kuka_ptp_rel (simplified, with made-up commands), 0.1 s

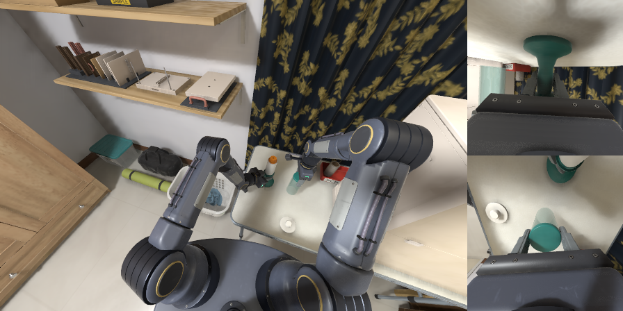R joints -8 44 -22 94 -8 41 92, 501 -260 166, 0 0 -100, 100 -6 0, 58. L joints -18 84 -7 85 -38 -42 0, 572 -130 62, 54 -71 -45, 80 60 0, 31. Torso joints 532. Base. Camera 49 9 842, 64 8 -77, 13 -99 0

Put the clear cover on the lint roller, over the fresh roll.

R: PTP_REL {A1 -1.75, A2 -2.41, A3 -0.46, A4 -0.75, A5 -0.23, A6 3.49, A7 0.55}
R: GRIP(52.0)
L: GRIP(0.0)
